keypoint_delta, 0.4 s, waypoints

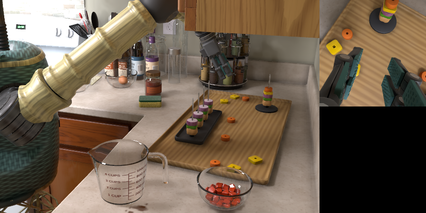R 269 423 1511, 48 87 -10, -19 -1 -98, 42. Base. Camera 1490, 0 36 93, 100 0 0

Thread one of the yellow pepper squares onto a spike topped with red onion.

R516564527500498508506499507 B500500500
